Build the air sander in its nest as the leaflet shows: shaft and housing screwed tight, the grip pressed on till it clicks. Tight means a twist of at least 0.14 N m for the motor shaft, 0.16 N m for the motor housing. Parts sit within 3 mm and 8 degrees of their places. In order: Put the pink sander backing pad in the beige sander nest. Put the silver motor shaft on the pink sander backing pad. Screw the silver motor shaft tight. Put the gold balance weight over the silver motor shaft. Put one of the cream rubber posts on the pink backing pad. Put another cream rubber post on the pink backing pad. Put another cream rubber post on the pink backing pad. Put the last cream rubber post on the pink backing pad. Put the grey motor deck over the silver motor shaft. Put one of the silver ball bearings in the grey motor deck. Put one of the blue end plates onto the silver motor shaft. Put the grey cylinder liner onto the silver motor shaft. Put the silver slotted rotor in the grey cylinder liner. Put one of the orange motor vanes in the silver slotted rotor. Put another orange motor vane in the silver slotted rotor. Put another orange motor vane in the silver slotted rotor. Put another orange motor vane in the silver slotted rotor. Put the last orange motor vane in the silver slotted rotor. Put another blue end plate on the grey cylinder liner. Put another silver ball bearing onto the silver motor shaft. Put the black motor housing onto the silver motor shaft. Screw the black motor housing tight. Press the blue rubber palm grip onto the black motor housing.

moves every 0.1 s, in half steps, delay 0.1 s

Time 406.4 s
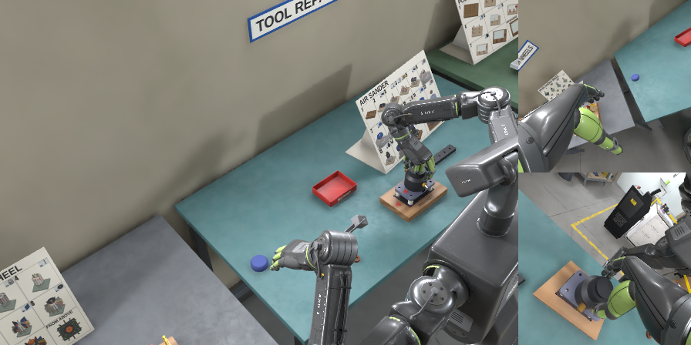C544 R602819568500600500585500447062t515508624i523586626m506586626r490541566l479539560e648751564 L501755429500600500572500431096t515512623i521394624m504394625r487393622l472396602e508756354

R501498498501392498500
R503498499501392498500
R503498499500392500500e514484496
R502498501500392500500
R502498501500392500500
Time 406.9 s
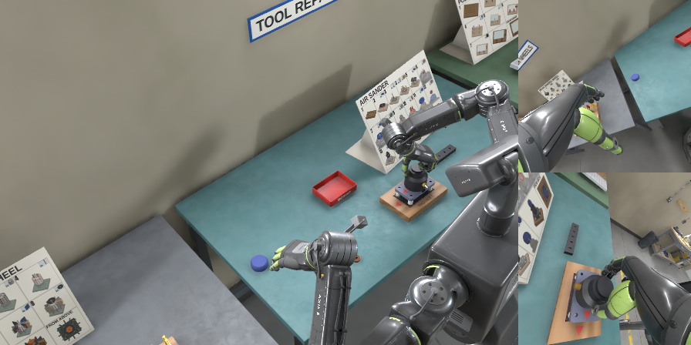C544 R602819568500600500589500546062t515508624i523586626m506586626r490541566l479539560e649745563 L501755429500600500572500431096t515512623i521394624m504394625r487393622l472396602e508756353

R503500499500392500500
R504498499501392498500
R503498499501392498500
R502500501500392500500e615548469
R504500501500394500500
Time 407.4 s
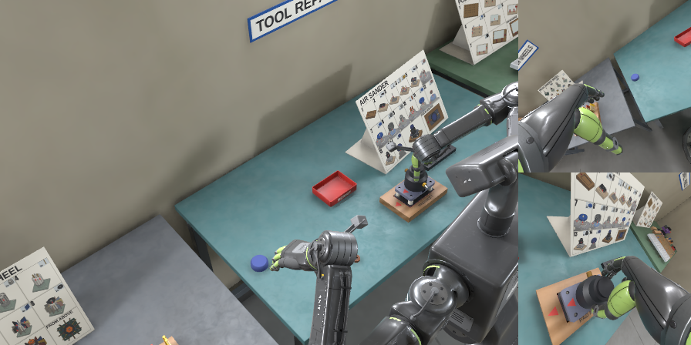C544 R602819568501600500507500600062t515508624i523586626m506586626r490541566l479539560e672750558 L501755429500600500572500431096t515512623i521394624m504394625r487393622l472396602e508756354

R504498501500406500500
R502496501500424500500
R502498501501452503500
R502498501501480503500
hold
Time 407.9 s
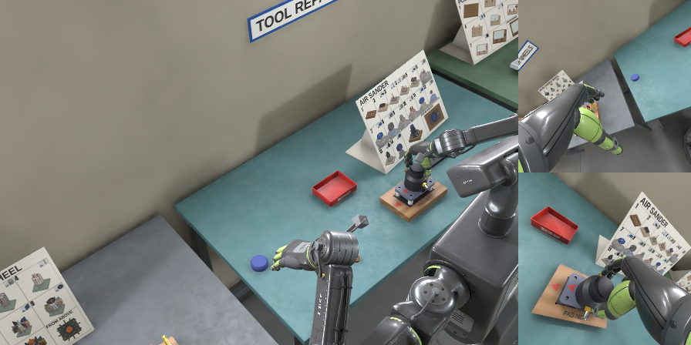C544 R602819568500600501451499587062t515508624i523586626m506586626r490541566l479539560e691759549 L501755429500600500572500431096t515512623i521394624m504394625r487393622l472396602e507756354

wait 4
R501500498
hold
hold
Rt500501500m500499500
Rt500505500i500496500m500495500
hold
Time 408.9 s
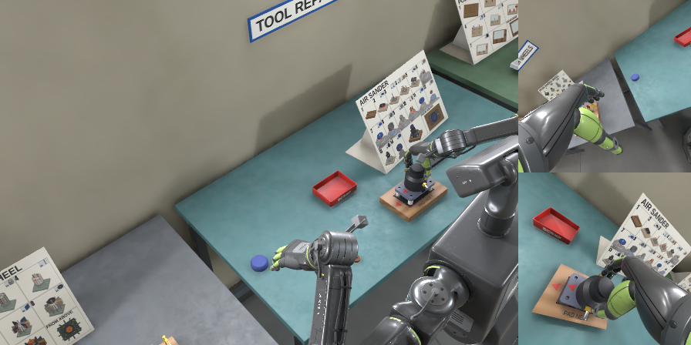C544 R602819568500600501451500587062t515508624i523585626m506585626r490541566l479539560e691759549 L501755429500600500572500431096t515512623i521394624m504394625r487393622l472396602e507756354

Rt500505500i500496500m500495500
Rt500504500i500495500m500495500
Rt500504500i500495500m500494500
R500500500500504500500t500504500i500495500m500499500
R501500498500524500500t499500500i500499500m500499499
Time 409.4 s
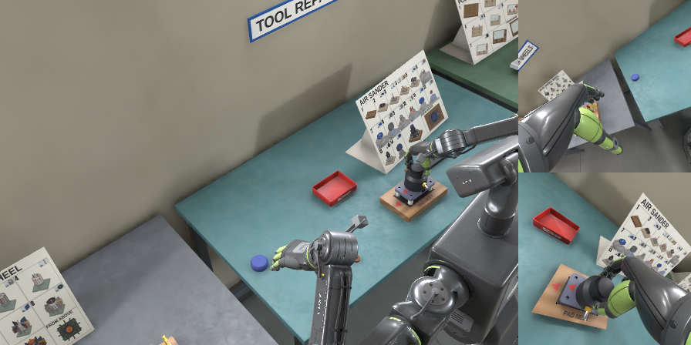C544 R602819568500600501452499588049t515514624i523579626m506578626r490541566l479539560e690759549 L501755429500600500572500431096t515512623i521394624m504394625r487393622l472396602e507756354

R501500498500548500500t501509499i500497499m500495498r500500499l500500499
R501500498500574500500t502517497i499492498m500490497r500500497l501500497
R501500498499592502500t503523496i499488498m500487497
R501500498499600502500t502521496r500500497l501501497
R501498498500602500500t502522496i499488499m499486497r500500497l501500497
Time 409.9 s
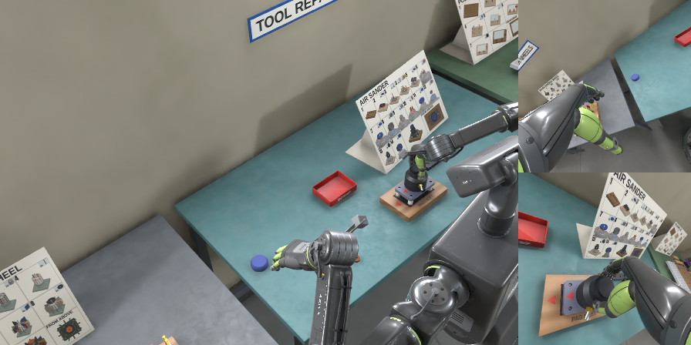C544 R602819568500600500510500599046t515517624i524578625m507578625r490541563l479539557e670752559 L501755429500600500572500431096t515512623i521394624m504394625r487393622l472396602e507756354

R501498498500602500500l500500498
R501500498500602500500r500500497l500500498e418484515
R501500496498602499500t502522495l500500498e425470507
R501500496498602499500r500501497l500501498
R501500496499602502500e455488501
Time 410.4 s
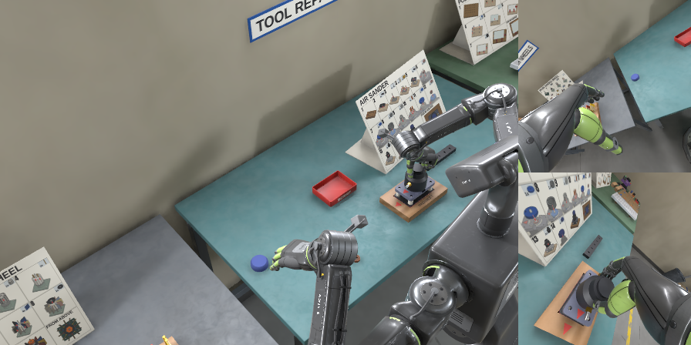C544 R602819568501600501587499549045t516517624i524577626m506578625r491540559l479539553e649748563 L501755429500600500572500431096t515512623i521394624m504394625r487393622l472396602e508756354

R501500496499602502500e468488499
R501500496499602502500t500522496i498487498m500487497r499501498l500501499
R501500496499602502500
R501500496499602502500
R501500496501602504500t498523495i499488498r500501499l500501499e525510500
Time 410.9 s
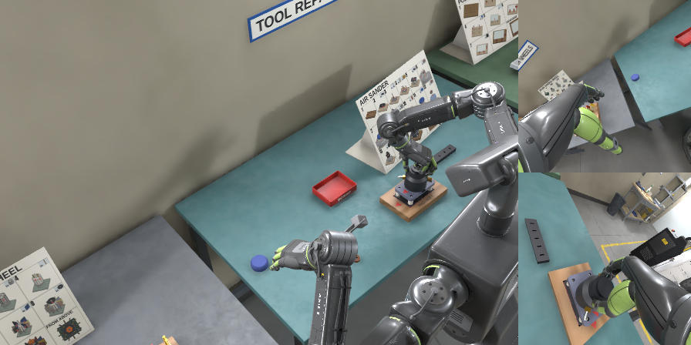C544 R602819568501600500590499457045t517516624i524577626m506577625r490542556l478541551e646749564 L501755429500600500572500431096t515512623i521394624m504394625r487393622l472396602e508756354

R501500498501602503500
R501500498501602503500
R501500498501602504500
R501500498501600504500
R501500498501584503500
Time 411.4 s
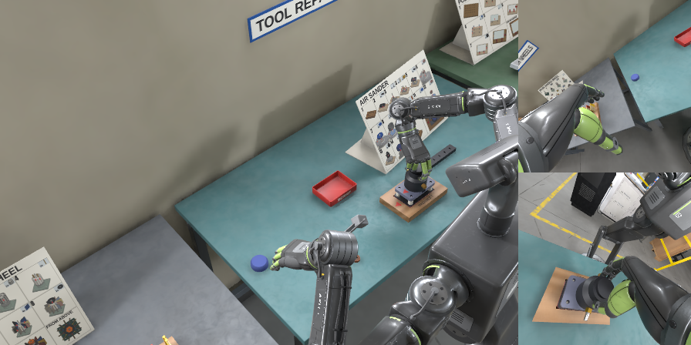C544 R602819568501600500526500404045t516516624i524576625m506577625r490543556l478542551e656751563 L501755429500600500572500431096t515512623i521394624m504394625r487393622l472396602e508756354

R499500497501562503500
R499500497499534502500
R499500497499512502500
hold
R499500497502500501500t502524495i498491498m500489497
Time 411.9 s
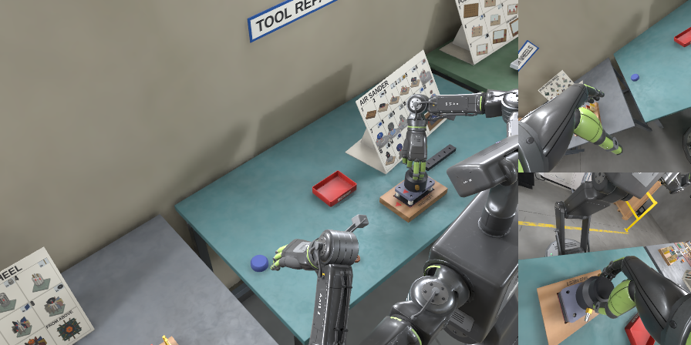C544 R602819568501600499478499402045t514515624i524575625m506576625r490543556l478542551e667754561 L501755429500600500572500431096t515512623i521394624m504394625r487393622l472396602e507756354

hold
hold
R501500498502506501500t502529493i498489498m499488497
R501500498502514501500t503533492i498487498m499486497
R501500498502522501500t503533491m500486496
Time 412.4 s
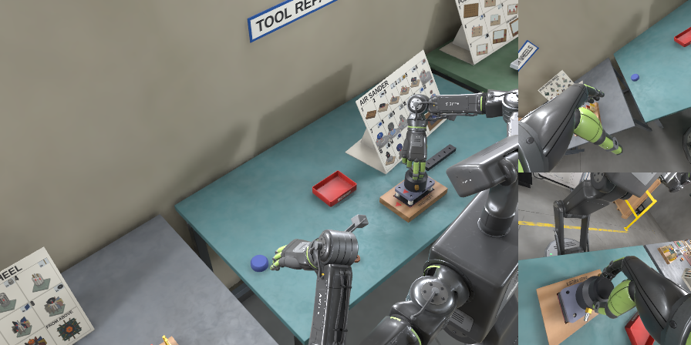C544 R602819568501600500474500403045t515515624i523576625m506576625r490543556l478542551e668754560 L501755429500600500572500431096t515512623i521394624m504394625r487393622l472396602e507756354

R501500498501528503500i499486497
R501500498501532503500m500486496
R501500498502532501500
R501500498502532501500
R501500498502532501500
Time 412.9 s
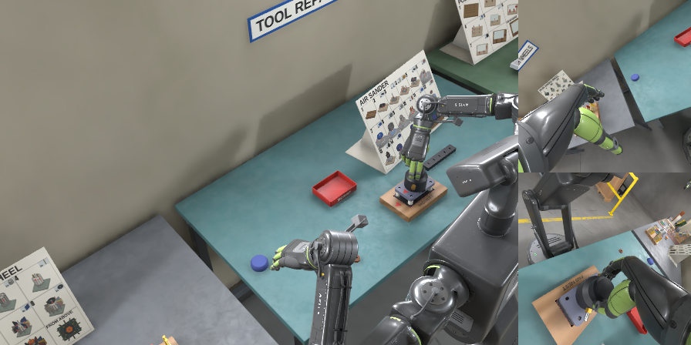C544 R602819568501600500449500414045t515516624i524575625m506576625r490543556l478542551e676755557 L501755429500600500572500431096t515512623i521394624m504394625r487393622l472396602e507756354

R501500498500532500500
R501500498502532501500
R500500500502532501500
R500500500502532501500
R500500500502524501500
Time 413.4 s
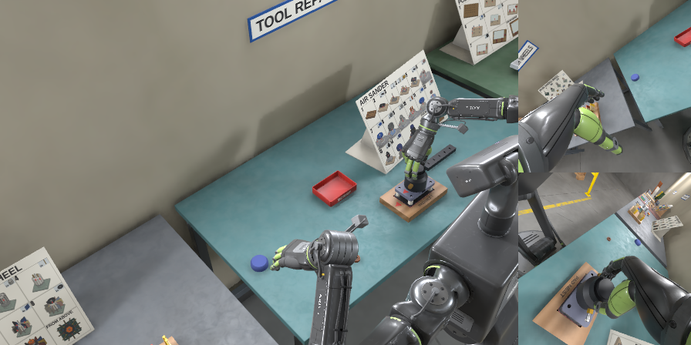C544 R602819568501600500426500433045t512516624i524575625m507577625r490543556l478542551e683757554 L501755429500600500572500431096t515512623i521394624m504394625r487393622l472396602e507756354

R500500500502516501500t508533491m499485496
R500500500500512500500
R500500500500512500500
R500500500500512500500
R500500500502512501500t510533491
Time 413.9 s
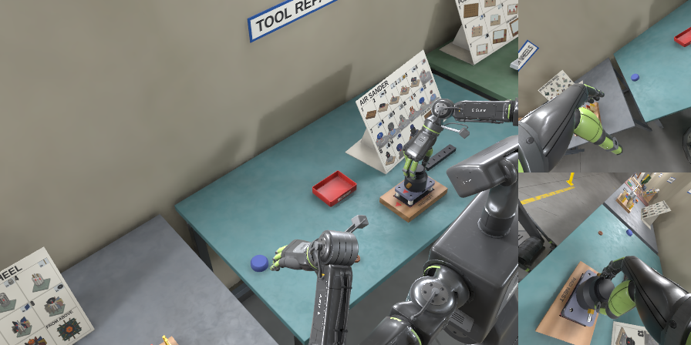C544 R602819568500600500418500442045t512516624i524575625m507577625r490543556l478542551e685758552 L501755429500600500572500431096t515512623i521394624m504394625r487393622l472396602e507756354

R500500500502512501500
R501498498500498500500
hold
hold
hold
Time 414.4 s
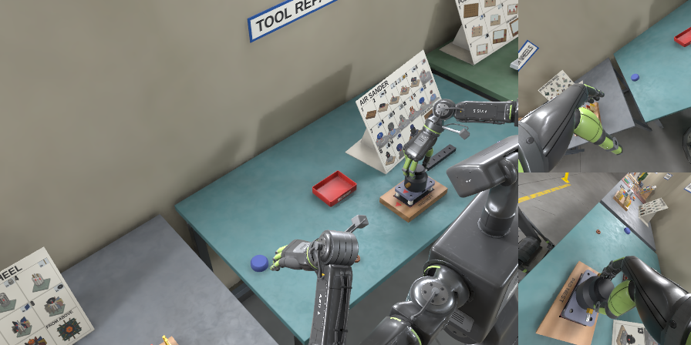C544 R602819568500600500417500444045t514516624i524575625m507577625r490543556l478542551e686758552 L501755429500600500572500431096t515512623i521394624m504394625r487393622l472396602e507756354

Rt509533491
R501498498500502500500
R501498498500510500500
R501498498500518500500
R501498498500526500500
R501498498500528500500
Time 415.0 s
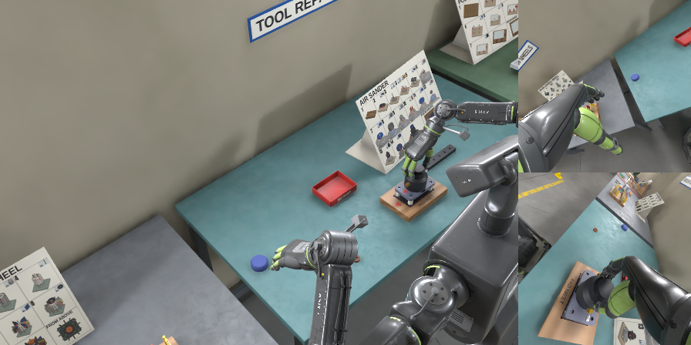C544 R602819568500600500411500454045t513516624i525575625m507577625r490543556l478542551e688759551 L501755429500600500572500431096t515512623i521394624m504394625r487393622l472396602e507756354

R501498498500490500500t511533491i497486498
hold
Rt513533491i497486497m499484496
hold
hold
